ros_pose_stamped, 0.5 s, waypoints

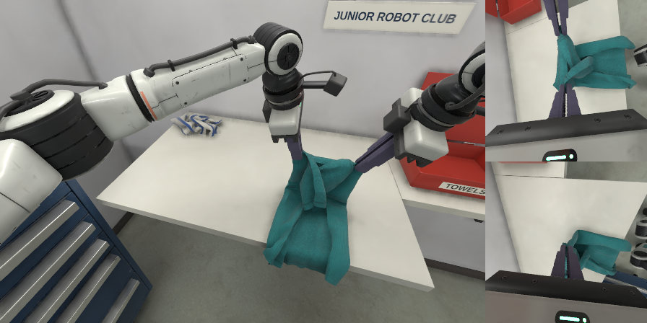R 514 -273 934, 36 14 -92, -90 31 -30, 5. L 558 -132 934, 22 -32 -92, -92 23 -30, 5. Base. Head 0 40. Camera 155 0 1247, 76 0 -65, 0 -100 0
right_pose: {position: {x: 0.5143, y: -0.2729, z: 0.9342}, orientation: {x: -0.584, y: 0.788, z: -0.052, w: 0.188}}
right_gripper: {position: 0.0054}
left_pose: {position: {x: 0.5580, y: -0.1321, z: 0.9344}, orientation: {x: 0.586, y: -0.785, z: 0.199, w: 0.007}}
left_gripper: {position: 0.0047}
base: {forward: 0.0000, left: 0.0000, turn_left: 0.000}
head: {pan: -0.001, tilt: 0.701}

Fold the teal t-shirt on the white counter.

right_pose: {position: {x: 0.5643, y: -0.2383, z: 0.9353}, orientation: {x: -0.611, y: 0.767, z: -0.046, w: 0.190}}
right_gripper: {position: 0.0000}
left_pose: {position: {x: 0.5984, y: -0.0939, z: 0.9353}, orientation: {x: 0.609, y: -0.767, z: 0.201, w: -0.001}}
left_gripper: {position: 0.0000}
base: {forward: -0.0310, left: 0.0006, turn_left: -0.076}
head: {pan: -0.002, tilt: 0.701}
